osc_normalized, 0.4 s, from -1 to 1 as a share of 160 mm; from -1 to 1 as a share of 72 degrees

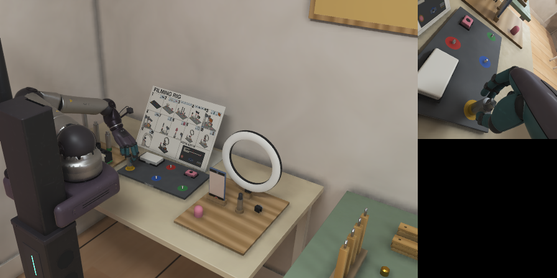R 460 192 809, 0 1 -100, -9 -100 -1, 28, tips 15 26 125, 23 68 126, 6 68 126, -10 41 65, -22 39 59. Base. Camera -679 -1016 1781, 72 50 -47, 58 -81 2

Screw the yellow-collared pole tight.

[-0.006, 0.006, 0.002, 0.003, 0.003, 0.641, 0.42, 0.000, 0.000, 0.000, 0.000, 0.000, 0.000, 0.000, 0.000, 0.000, 0.000, -0.006, 0.004, 0.000, 0.000, 0.000, 0.000, 0.000, 0.000]
